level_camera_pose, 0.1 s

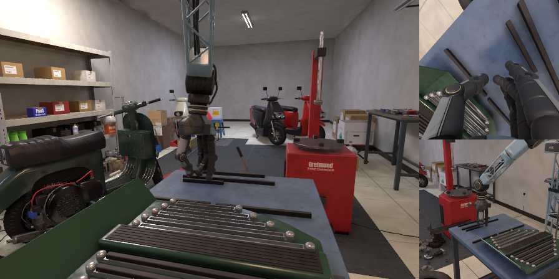R -56 240 769, -10 99 -7, 81 13 57, 8, tips 0 -13 176, 30 44 190, 0 19 178, -30 41 190. Camera 1142, 0 18 98, 100 2 0
R486560442490599493581513557008t500500500i500500500m500500500r500500500

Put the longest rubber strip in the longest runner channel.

R488560453488599488567517572008i500495499r500494499
